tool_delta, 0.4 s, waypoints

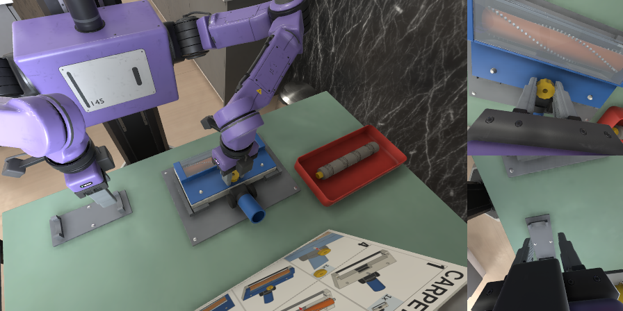R -247 477 224, 0 100 0, 48 0 -88, 47. L 27 543 304, 0 100 0, 82 0 57, 31. Base. Camera 599, 4 83 56, 100 -5 0

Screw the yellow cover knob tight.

R499500500500500500500 L500500500500500616469 B500500500
